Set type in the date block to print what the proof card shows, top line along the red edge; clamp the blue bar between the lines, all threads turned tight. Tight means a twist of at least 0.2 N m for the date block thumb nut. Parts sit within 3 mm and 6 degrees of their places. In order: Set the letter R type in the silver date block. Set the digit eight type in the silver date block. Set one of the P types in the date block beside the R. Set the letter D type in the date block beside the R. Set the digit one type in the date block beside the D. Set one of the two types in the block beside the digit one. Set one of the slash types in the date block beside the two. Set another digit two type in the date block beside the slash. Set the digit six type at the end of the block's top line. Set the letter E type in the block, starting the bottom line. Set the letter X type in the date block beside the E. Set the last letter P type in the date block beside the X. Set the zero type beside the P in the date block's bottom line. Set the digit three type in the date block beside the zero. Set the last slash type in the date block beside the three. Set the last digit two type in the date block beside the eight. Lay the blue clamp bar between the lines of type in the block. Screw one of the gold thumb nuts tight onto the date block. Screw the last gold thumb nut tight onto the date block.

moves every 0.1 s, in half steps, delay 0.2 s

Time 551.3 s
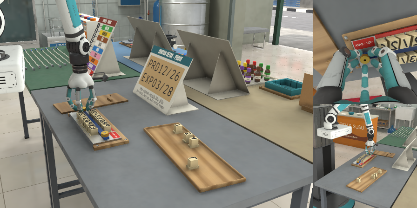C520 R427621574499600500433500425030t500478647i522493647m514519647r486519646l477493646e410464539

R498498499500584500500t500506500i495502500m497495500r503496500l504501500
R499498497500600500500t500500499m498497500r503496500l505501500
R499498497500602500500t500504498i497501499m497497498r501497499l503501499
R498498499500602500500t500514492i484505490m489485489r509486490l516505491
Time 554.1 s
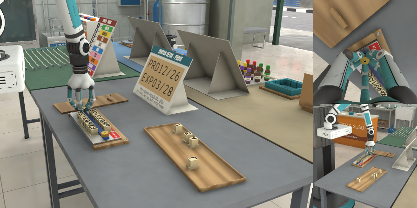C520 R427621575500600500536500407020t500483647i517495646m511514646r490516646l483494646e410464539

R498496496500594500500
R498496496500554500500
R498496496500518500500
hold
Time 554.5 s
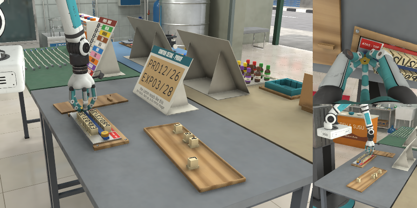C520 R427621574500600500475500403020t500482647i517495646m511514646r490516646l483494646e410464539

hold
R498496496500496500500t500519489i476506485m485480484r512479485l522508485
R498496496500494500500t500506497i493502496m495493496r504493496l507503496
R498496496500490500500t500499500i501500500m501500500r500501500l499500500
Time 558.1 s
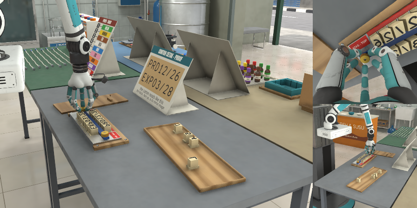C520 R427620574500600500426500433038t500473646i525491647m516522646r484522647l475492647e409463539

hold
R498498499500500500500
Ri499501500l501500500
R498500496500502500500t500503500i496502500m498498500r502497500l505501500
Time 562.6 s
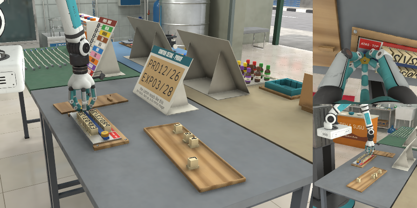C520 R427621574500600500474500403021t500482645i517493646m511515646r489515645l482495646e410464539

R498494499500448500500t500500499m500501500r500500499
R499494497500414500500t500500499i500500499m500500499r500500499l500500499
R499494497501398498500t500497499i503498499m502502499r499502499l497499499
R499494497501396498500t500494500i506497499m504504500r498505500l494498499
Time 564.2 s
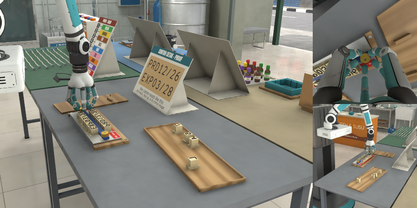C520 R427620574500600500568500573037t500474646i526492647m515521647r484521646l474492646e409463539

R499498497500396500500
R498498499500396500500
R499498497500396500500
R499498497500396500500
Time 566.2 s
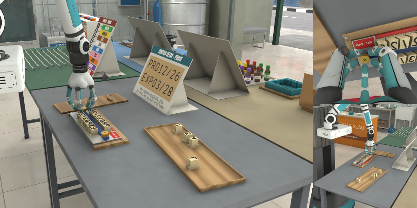C520 R427620574500600500437500423037t500474646i526492647m515521647r484521646l474492646e410464539

R498498499500522500500t500505500i495502500m497496500r503496500l509503500
R500498500501552498500t500505500i495502500m497495500r503496500l504502500
R499498497500584500500i495502500r503496500l499500500
R499498497500600500500t500506497i490503495m494491495r506492495l511503495
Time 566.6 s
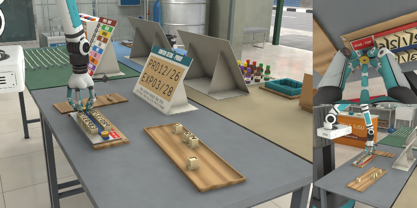C520 R427621574500600500426500433026t500479647i521493647m512517647r487517646l480494647e410464539

R499498497500602500500t500516490i478507485m485481484r513481485l525507484
R498498499500602500500t500520486i473509479m482477478r517476479l530509479
R499498497500602500500t500518488i476508483m484480482r514479483l526508482
R499496497500602500500r513479484
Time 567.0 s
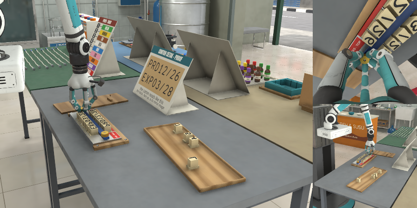C520 R427621574500600500400500500021t500481646i517494646m511514646r490516646l482494646e410464539

R499496497500602500500t500520488i473508481m482477480r515476481l529510480
R499496497500602500500t500522485i470508477m480475476r517473477l531511476
R499496497500602500500
R499496497500602500500
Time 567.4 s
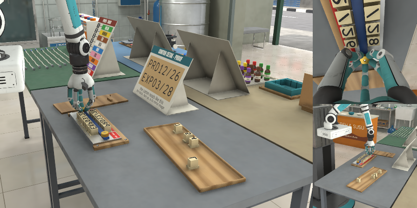C520 R427621574500600500428500570020t500482645i517495645m511514646r490516645l483494646e410464539

R499496497500602500500t500522486m480474476
R499496497500602500500t500522485i469508476m480474475r517472476l532511475
R499496497500602500500
R499496497500602500500
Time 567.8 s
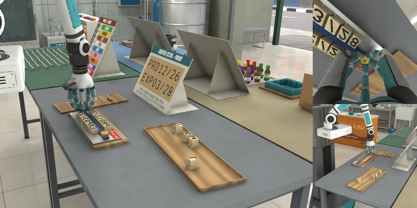C520 R427621574500600500497500600020t500482645i517495645m511514646r490516645l483495645e410464539

R499496497500602500500
R499496497500604500500
R499496497500604500500
R499496497500602500500t500523485m479474475r516471475
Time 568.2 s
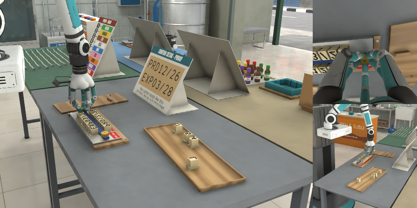C520 R427621574500600500568500574020t500482645i517495645m511514645r490515645l483495645e410464540

R499496497500602500500
R499496497502602501500
R499496497502602501500
R498496496500602500500
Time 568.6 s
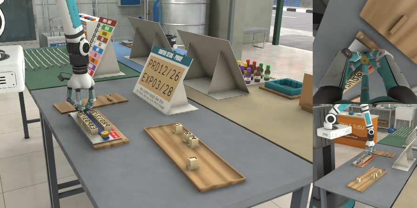C520 R427621574500600500600500495020t500482645i517495645m510514645r490515645l483494645e410464539

R498496496500602500500
R498496496500602500500i469507476r516471476l531513475
R498496496500602500500
R498496496500602500500
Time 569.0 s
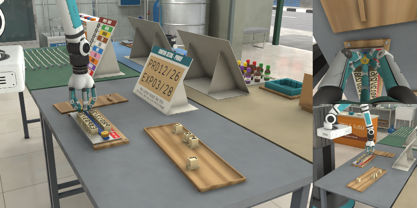C520 R427621574500600500575500434020t500482645i517495645m510514645r490515645l483494645e410464539

R498496496500602500500
R499496497500602500500
R499496497500592500500
R498496496500556500500
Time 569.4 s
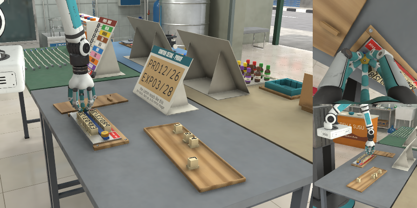C520 R427621574500600500508500400020t500482645i517495645m510514645r490515645l483495645e410464539

hold
Rt500520488i472505481m482477480r513474480l529512479
Rt500522486i470506479m481476478r515472477l531512477
Rt500517490i477505485m485481484r512479484l524510484
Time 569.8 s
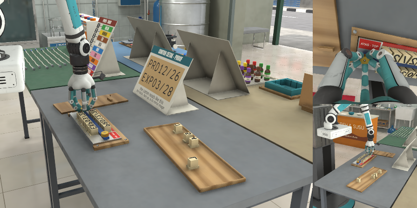C520 R427621574500600500473500404020t500482645i517495645m511514645r490515645l482494645e410464539

R498496499498498499500t500505497i493502496m495494496r504493496l508503496
R498496499498494499500t500500499i500501500m500501500r500501500l500501500
R499496497501490498500t500499500i501500500l499500500
R499496497503480499500m500500499r500501500
R499494497500446500500t500500499i500499499m500500499r500500499l500500499
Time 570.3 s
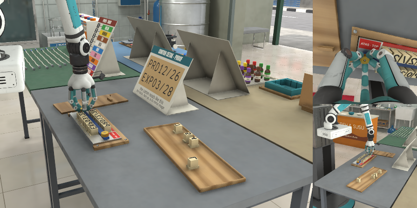C520 R427621574500600500476500403024t500480645i519495646m511516646r489516646l481494646e410464539

R498492499500412500500t500497499i502499499m502502499r498502499l498500499
R498492499500398500500t500496499i503498499m503503500r498503499l497500499
R499494497500396500500r498502500
R499498497500396500500t500498501i503499501m502503501r498502501l497499501
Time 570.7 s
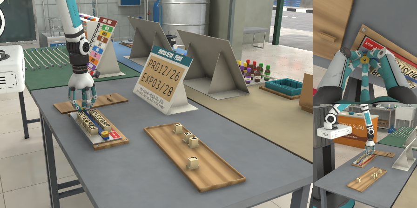C520 R427620574500600500524500403027t500478645i520494645m512517645r488517645l480493646e409463539

R499498497500396500500t500499501i503499501r498502501l497499501
R498498499500396500500t500499502m501502501
R498498499500396500500t500499501i502499501r499502501
R499498497500396500500r499501501
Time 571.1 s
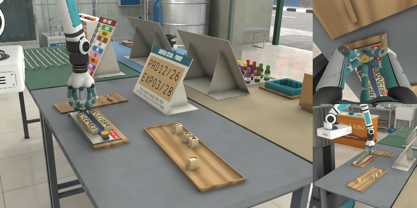C520 R427620574500600500586500448033t500475646i524493646m514520646r486520646l476492646e409463539

R499498497500396500500t500499500
R499498497500396500500
R498498499500396500500
R498498499500396500500
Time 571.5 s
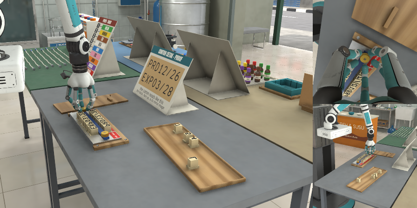C520 R427620574500600500597500524036t500474646i525492647m515521647r484521647l475492646e409463539

R499498497500396500500
R499498497500396500500
R499498497500396500500
R498498499500396500500
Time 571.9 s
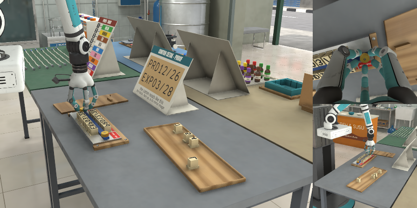C520 R427620574500600500551500586036t500473646i525492647m515521647r484521647l475492646e409463539

R498498499500396500500
R499498497500396500500
R499498497500396500500
R499498497500396500500
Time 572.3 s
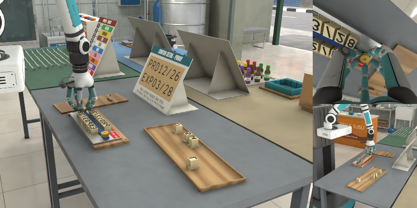C520 R427620574500600500475500597036t500473646i525492647m515521647r484521647l475492646e409463539

R498498499500396500500
R499498497500396500500
R499498497500394500500
R499498497500396500500
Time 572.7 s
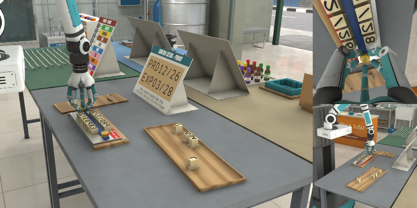C520 R427620574500600500414500551036t500473646i525492647m515521647r484521647l475492646e409463539

R498498499501396498500
R497498498501396498500
R498498496500396500500
R499498497500398500500
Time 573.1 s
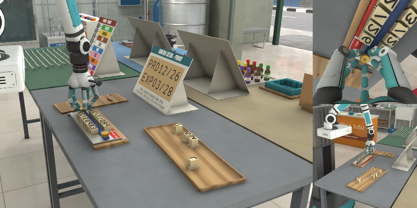C520 R427620574500600500403500474036t500473646i525492647m515521647r484521647l475492646e409463539

R501498498500428500500
R499498497500468500500
hold
hold
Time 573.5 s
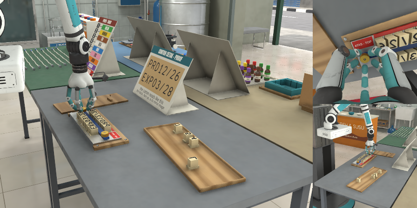C520 R427620574500600500436500423036t500473646i525492647m515521647r484521647l475492646e409463539

R498502499502504501500m500499500
R498504499502506501500t500504500i496501500m498497500r503497500l503501500
R499502497500510500500t500505500m497496500r503496500l504501500
R499500497500522500500i495502500m497496500r503496500l504501500
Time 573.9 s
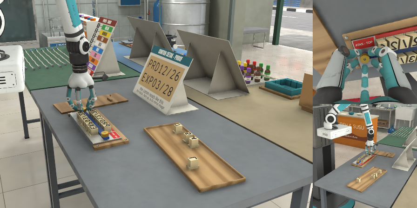C520 R427621574500600500436500423036t500474646i525492647m515520647r484521647l475492646e410464539

R498498499500554500500t500505500i495502500m497496500r503495500l504501500
R498498499500586500500t500505500i495502500m497496500r503496500l504501500
R498498499500602500500r503496500l504501500
R499498497500604500500t500504497i493502496m495494496r504494496l506502497
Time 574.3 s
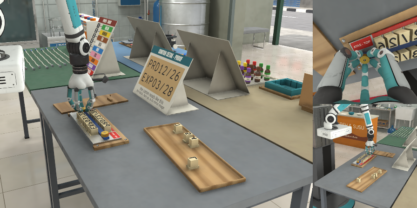C520 R427621574500600500416500446025t500479647i520494647m512516647r488517647l480493647e410464539

R499498497500604500500t500513492i481507488m487483487r511483488l518506489
R499500497500604500500t500518488i475509482m483478481r515478482l524508483
R499498497500604500500t500517490i477509484m485480483r514480484l523507485
R499496497500604500500t500518489i475510482m484478481r515478482l525508483
